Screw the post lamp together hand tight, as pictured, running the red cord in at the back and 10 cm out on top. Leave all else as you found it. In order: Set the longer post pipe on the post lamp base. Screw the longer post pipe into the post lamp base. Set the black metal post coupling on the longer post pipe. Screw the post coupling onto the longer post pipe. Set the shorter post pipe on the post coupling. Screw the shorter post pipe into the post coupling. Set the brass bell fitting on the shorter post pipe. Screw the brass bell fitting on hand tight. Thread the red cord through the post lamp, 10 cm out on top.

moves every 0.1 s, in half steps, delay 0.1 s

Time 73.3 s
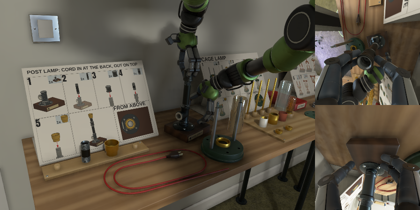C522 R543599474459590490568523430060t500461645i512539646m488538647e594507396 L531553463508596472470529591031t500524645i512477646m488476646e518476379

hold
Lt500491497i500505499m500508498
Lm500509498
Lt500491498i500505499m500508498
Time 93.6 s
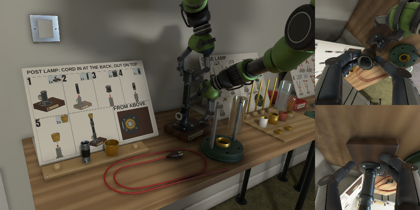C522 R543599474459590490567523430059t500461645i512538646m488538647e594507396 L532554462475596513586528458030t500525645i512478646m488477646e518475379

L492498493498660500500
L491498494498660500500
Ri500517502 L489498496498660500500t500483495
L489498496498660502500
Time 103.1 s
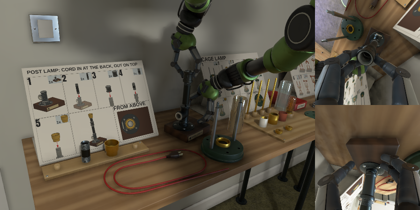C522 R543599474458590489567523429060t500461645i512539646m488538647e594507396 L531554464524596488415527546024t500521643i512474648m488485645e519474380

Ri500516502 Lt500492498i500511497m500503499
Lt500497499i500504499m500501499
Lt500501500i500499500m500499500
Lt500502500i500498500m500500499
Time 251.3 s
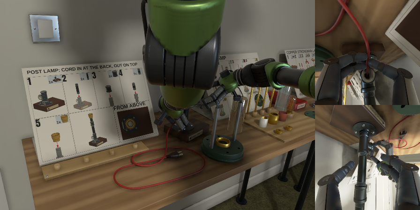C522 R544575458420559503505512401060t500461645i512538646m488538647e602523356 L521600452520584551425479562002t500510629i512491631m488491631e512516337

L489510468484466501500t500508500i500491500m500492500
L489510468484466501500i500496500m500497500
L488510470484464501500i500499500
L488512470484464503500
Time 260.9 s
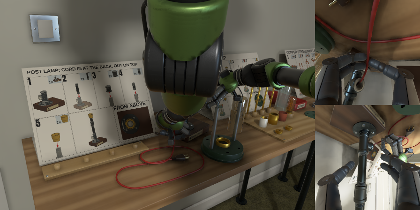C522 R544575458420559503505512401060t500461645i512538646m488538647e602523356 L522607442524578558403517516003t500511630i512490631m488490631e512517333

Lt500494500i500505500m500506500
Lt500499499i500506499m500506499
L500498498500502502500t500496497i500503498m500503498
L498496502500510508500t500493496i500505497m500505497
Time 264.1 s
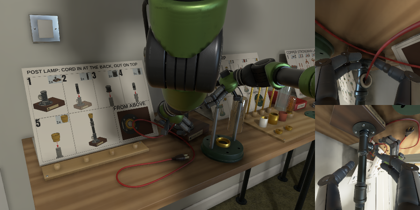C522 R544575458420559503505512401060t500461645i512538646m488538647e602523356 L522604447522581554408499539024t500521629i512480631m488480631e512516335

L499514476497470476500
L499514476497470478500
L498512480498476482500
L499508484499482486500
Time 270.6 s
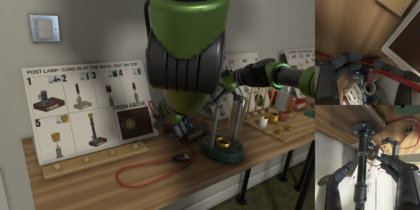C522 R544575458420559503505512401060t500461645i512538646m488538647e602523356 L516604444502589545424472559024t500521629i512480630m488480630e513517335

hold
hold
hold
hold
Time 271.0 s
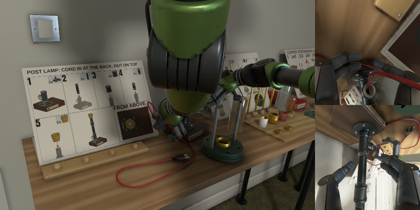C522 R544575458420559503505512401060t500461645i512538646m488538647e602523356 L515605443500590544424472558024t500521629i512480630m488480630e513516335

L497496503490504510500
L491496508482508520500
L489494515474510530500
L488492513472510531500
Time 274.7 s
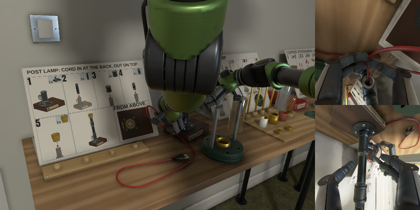C522 R544575458420559503505512401060t500461645i512538646m488538647e602523356 L517601448508587549430470565000t500508630i512493631m488492631e512517334

L524488526510514481500
L516490519507510486500
hold
hold
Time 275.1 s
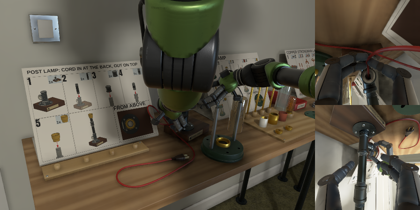C522 R544575458420559503505512401060t500461645i512538646m488538647e602523356 L521600452521583552432474568000t500508630i512493631m488492631e511516336

hold
hold
L500498498498498502500
L497498497495496505500t500497497i500501498m500501498
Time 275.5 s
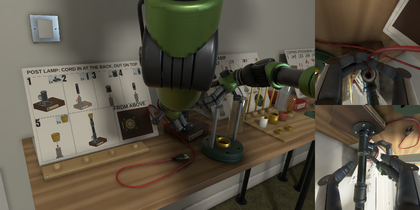C522 R544575458420559503505512401060t500461645i512538646m488538647e602523356 L521600452523582553432475569000t500508630i512493631m488492631e510516336

L494496493490492512500t500506499i500493499m500494500
L491496488484490520500t500512499i500488499m500489500
L490496482479486525500t500513500i500488500m500488501
L489496478475486528500
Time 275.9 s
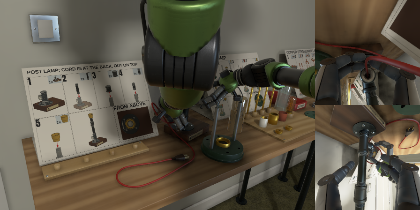C522 R544575458420559503505512401060t500461645i512538646m488538647e602523356 L520600451515586549431474568013t500516629i512485630m488485631e511516336

L489494476475484528500t500503500i500497500m500496500
L489494476475484528500
L487494478475484528500
L490496480475486528500
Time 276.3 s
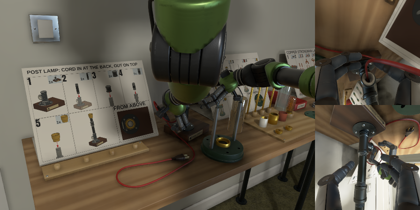C522 R544575458420559503505512401060t500461645i512538646m488538647e602523356 L518599448499592538430472565024t500521629i512480630m488480631e514515339

L490496484480488523500
L494496489485490517500
hold
L496498493
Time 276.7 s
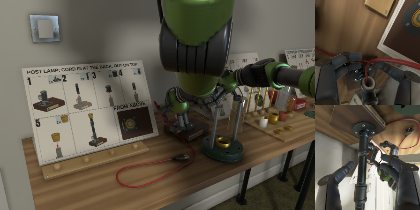C522 R544575458420559503505512401060t500461645i512538646m488538647e602523356 L516599446485595528429470564024t500521629i512480630m488480631e517512344

hold
L499498496
hold
hold
L500488498502510502500t500496500i500504500m500504500
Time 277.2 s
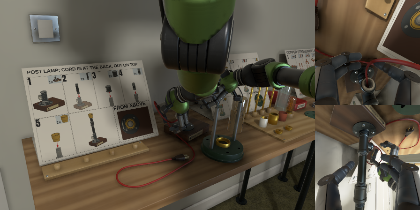C522 R544575458420559503505512401060t500461645i512538646m488538647e602523356 L516599445484595526429470564024t500521629i512480630m488480631e518511345

L499480496505518503500t500495500i500505500m500505500
L499480494505518503500t500495500m500505500
L499486494t500495500i500505500m500505500
Lt500495500i500505500m500505500
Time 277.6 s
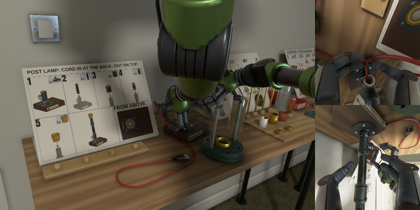C522 R544575458419559503505512401060t500461645i512538646m488538647e602523356 L516597445485594529434468568014t500516629i512484630m488484631e516513341

Lt500495500i500505500m500505500
L500498500500502500500t500495500i500505500m500505500
Lt500495500i500505500m500505500
Lt500495500i500505500m500505500
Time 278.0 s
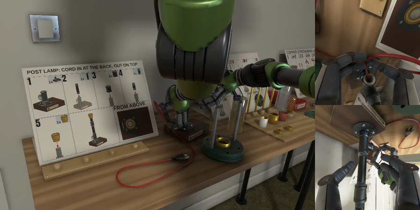C522 R544575458419559503505512401060t500461645i512538646m488538647e602523356 L516596445485594530435468569003t500510629i512490631m488490631e516514340

Lt500495500i500505500m500506499
Lt500499500i500505500m500506499
L500500498502500498500i500506499m500504499
L502506502510498490500t500496497i500503498m500504497
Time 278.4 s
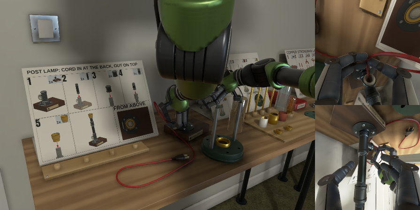C522 R544575458420559503505512401060t500461645i512538646m488538647e602523356 L516596445485594530436468569000t500509631i512493632m488492633e516514340

L504514507518498480500t500493496i500504497m500505496
L504520511527498472500t500491495i500505496m500506496
L507522513530498467500m500506496
L512516516527502466500
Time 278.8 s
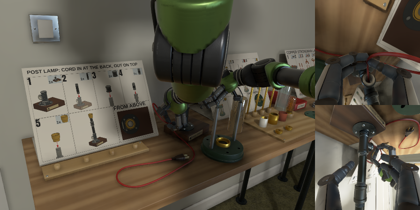C522 R544575458419559503505512401060t500461645i512538646m488538647e602523356 L517599447494592538432468566000t500509630i512493631m488492632e515515338

L514508519526508466500
L517502523521516465500
L519500523518518468500
L514498517513516477500
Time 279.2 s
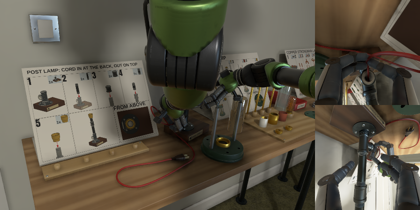C522 R544575458420559503505512401060t500461645i512538646m488538647e602523356 L520600451513586550429473565000t500508630i512493631m488493631e512516336

L510496508507510486500
L505496503
hold
hold
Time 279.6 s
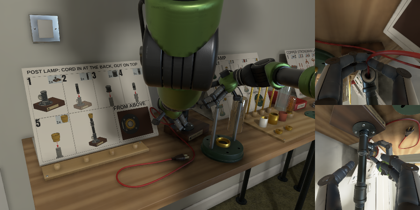C522 R544575458420559503505512401060t500461645i512538646m488538647e602523356 L521600452522582552431476568000t500508630i512493631m488493631e511516336

hold
R504484501502492498500 Lt500493496i500505497
R509468504503484495500 Lt500501500i500497501m500497501
R512454508503478493500 L500500498t500518506i500482506m500482506
R514448509503474493500 L498500498t500529507i500472507m500472507
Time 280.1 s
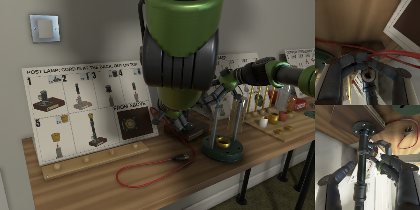C522 R544573458420560501508512401060t500461645i512538646m488538647e602523357 L521600452523582552431476568000t500508630i512492631m488493631e511516336

R514446509503474493500 Lt500528506i500473505m500473506
R514446507503472493500 L497500495i500483502
R517446505503474493500 L496496493
R520450500503474493500 L496492491t500502500
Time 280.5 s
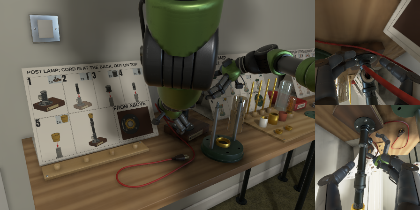C522 R546566460423563491522513403060t500461645i512538646m488538647e602523362 L521600452523582552431476568055t500537637i512465638m488465638e511516336

R528452496501478494500 L496488491
R533456493501480494500 L496486489
R537460490501482496500 L495484487
R539462490501484496500 L495480485
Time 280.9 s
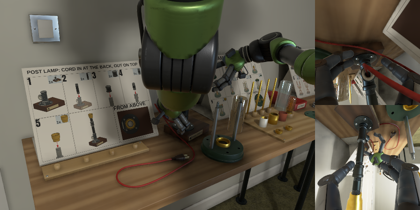C522 R550559459427566482534513407060t500461645i512538646m488538647e602522366 L521599451523582552431476568060t500539637i512462638m488462638e510517334

R538464488501486496500 L494466483
R538466488501486496500 L494450481
R538466486502486498500 L495432477
R540466485502486498500 L494418473
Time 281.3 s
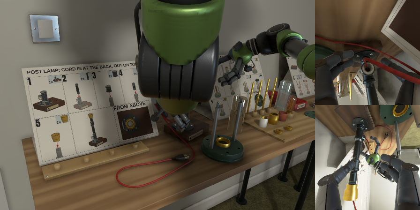C522 R557553458430567477542513410060t500461645i512538646m488538647e603522369 L520595449522582552431476568060t500539637i512462638m488462638e510519329

R540464485502486498500 L493412465
R540464487501484496500 L490414453
R540464487501484496500 L487424439
R538464488501484496500 L485436428
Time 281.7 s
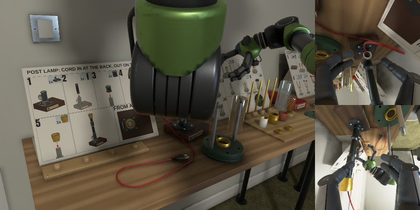C522 R563548456433569472549513414060t500461645i512538646m488538647e604522371 L519582445522582552431476568060t500539637i512462638m488462638e508521320

R538466486501486496500 L483444420
R536468486501488496500 L480450414
R527476490500490498500 L480452414
L480456416
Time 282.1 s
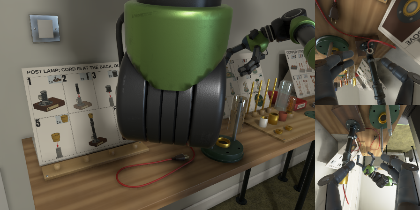C522 R569543455437570468556513418060t500461645i512538646m488538647e605521373 L516573433522582552431476568060t500539637i512462638m488462638e506523306

L484460426
L487468437
L491478459
hold
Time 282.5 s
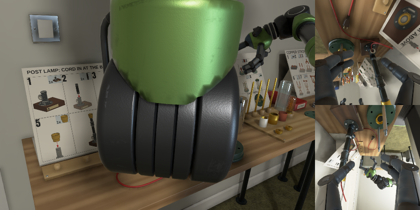C522 R571541454438570466558512419060t500461645i512538646m488538647e605521375 L514566421522582552431476568060t500539637i512462638m488462638e505522294

L498494490
hold
hold
hold
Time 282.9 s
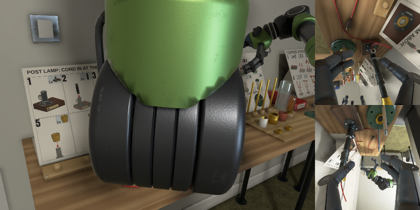C522 R571541454438570466558512419060t500461645i512538646m488538647e605521375 L513565419522582552431476568060t500539637i512462638m488462638e505522292

hold
hold
R499498496
hold
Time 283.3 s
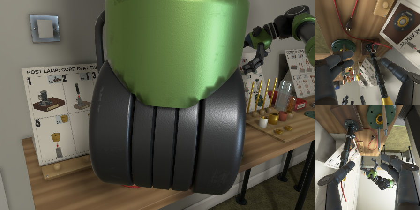C522 R571541454438570466558512419060t500461645i512538646m488538647e605521375 L513565419523582552431476568060t500539637i512462638m488462638e505522291

hold
hold
hold
hold
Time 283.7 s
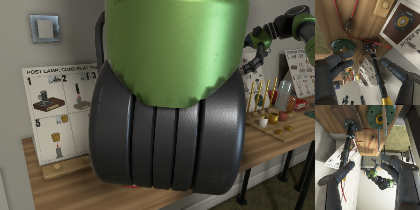C522 R571541454438570466558512419060t500461645i512538646m488538647e605521375 L513565419523582552431476568060t500539637i512462638m488462638e505522291

done
